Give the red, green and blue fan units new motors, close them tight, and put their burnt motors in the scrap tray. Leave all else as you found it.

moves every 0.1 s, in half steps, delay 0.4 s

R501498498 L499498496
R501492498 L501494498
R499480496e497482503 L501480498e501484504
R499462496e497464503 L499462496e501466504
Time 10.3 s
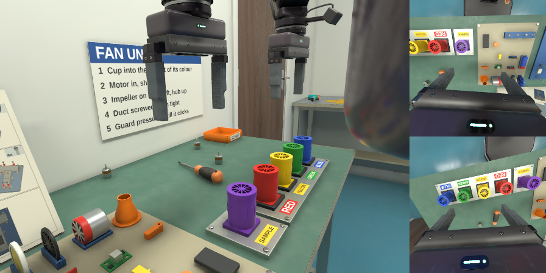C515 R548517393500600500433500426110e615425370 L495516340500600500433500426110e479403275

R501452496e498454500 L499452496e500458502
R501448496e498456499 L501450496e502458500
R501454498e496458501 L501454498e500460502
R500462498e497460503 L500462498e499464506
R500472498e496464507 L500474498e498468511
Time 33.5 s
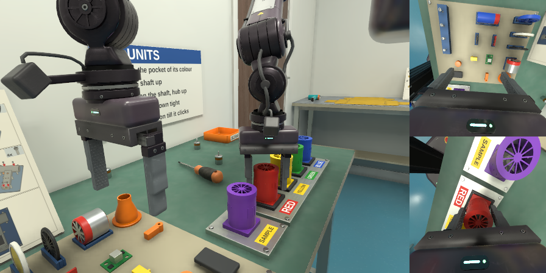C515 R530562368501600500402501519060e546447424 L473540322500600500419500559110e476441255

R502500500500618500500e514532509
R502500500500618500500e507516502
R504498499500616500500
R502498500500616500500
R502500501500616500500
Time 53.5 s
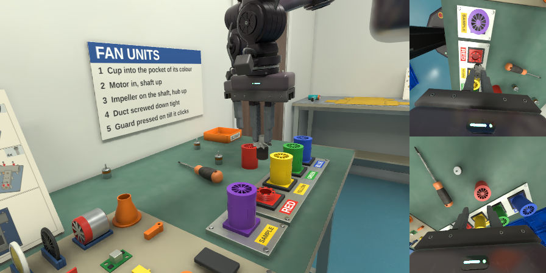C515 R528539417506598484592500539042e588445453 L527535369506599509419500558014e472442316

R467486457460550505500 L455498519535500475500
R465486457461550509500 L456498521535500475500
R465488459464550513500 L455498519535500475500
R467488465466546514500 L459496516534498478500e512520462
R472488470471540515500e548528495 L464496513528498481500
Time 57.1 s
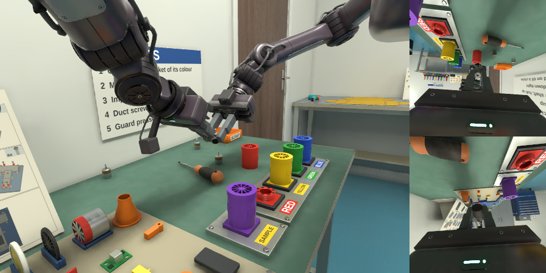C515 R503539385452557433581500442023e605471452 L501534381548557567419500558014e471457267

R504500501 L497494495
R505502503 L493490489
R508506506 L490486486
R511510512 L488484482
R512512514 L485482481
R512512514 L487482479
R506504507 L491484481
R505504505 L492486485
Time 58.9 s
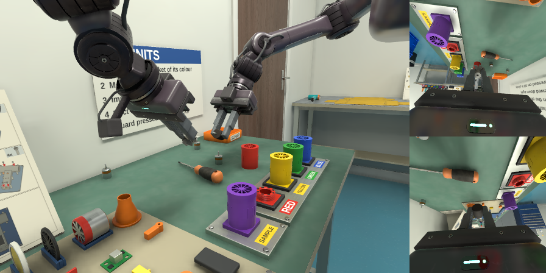C515 R508540399459574447579500439023e606466454 L490531362539574555418500558014e476451255

R511500617506554490500 L466518418463500525500
R509498615504554491500e508496500 L466518418465500525500e495486512
R511498617504556489500e506494501 L468516425469500524500
R515498616504556489500e496494501 L472512435472500521500
R515498614502554489500 L483508453479500515500
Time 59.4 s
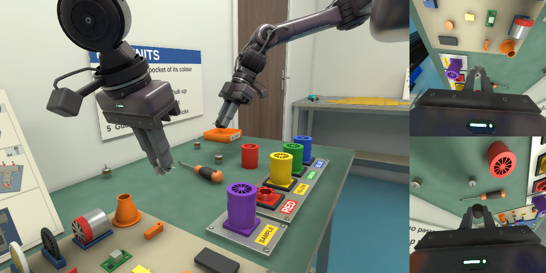C515 R510540431452584476544500410023e614460455 L481537339519595526419500558014e477446252

R515498614500554490500 L492504473488500509500
R517498613500554490500 L497502488
R516498611498554490500 L501500496498500500500
R517504605498552490500 L501500498
R516512593498546490500
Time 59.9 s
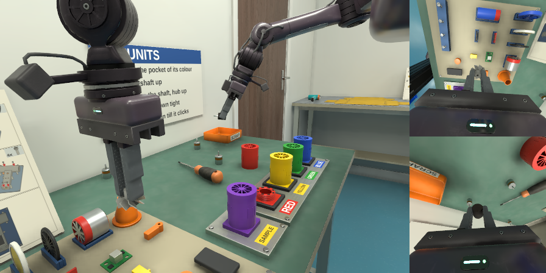C515 R513540464456590503493500400023e617458455 L473540323501600502419500558014e477444253

R512532567498534492500e450510498
R507550539499520496500e458516496
R504546516500508500500e472516496
R503532503500502500500
R502512500
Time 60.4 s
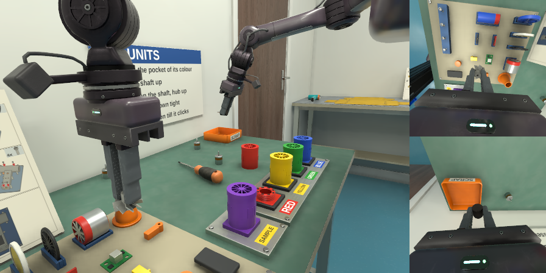C515 R517543493470593519447500415023e608459455 L473540322500600500419500558014e476444253

R503502495
hold
hold
R507508496
R515520492500502500500
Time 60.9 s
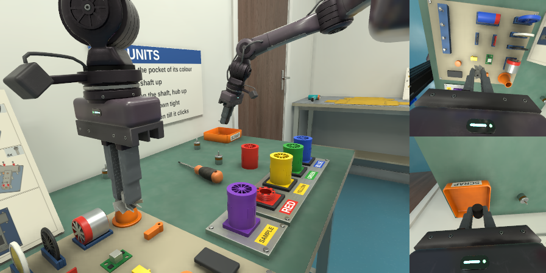C515 R518552496472594520442500418023e602462454 L473540322500600500419500558014e476443253

R513538495
R505552497
R501554498
R500546498
R501532498
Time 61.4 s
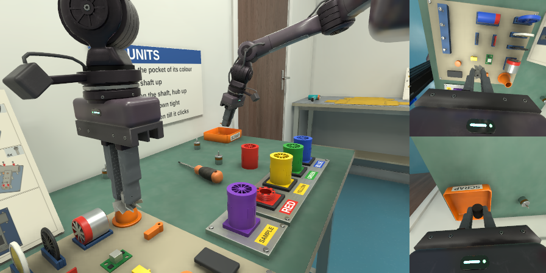C515 R519555496472594520442500419023e603463454 L473540322500600500419500558014e476443253

R503522497500500500511 L501498498
R502510500
hold
hold
hold
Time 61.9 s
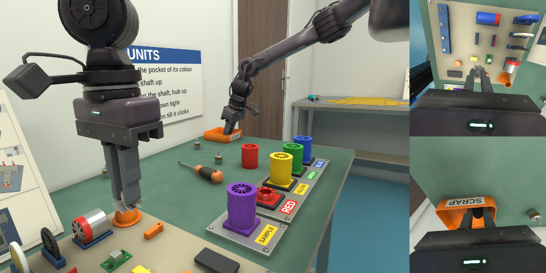C515 R520568496473594520442500419023e600469452 L473540322500600500419500558014e476443253

hold
hold
hold
R501480498
R501460498
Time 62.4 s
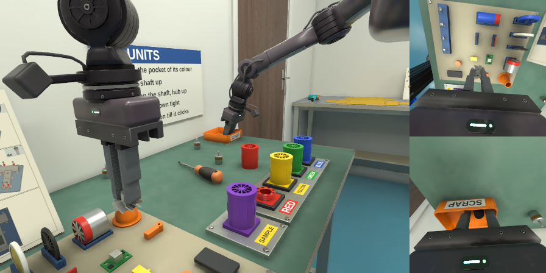C515 R520569496473594520442500419034e599470452 L473540322500600500419500558014e476443253

R501430498
R503408497
R504402491e521456511
R507408480
R514434454500500500500
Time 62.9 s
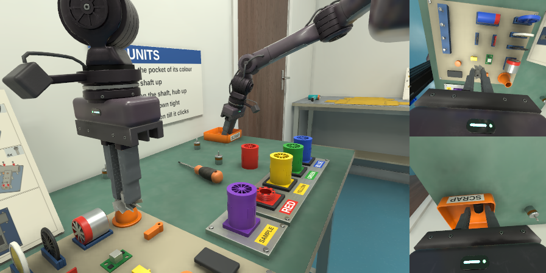C515 R520563495473594520442500419034e601468453 L473540322500600500419500558014e476443253

R519462425
R525484406
R529496398
R528500403
R525500414
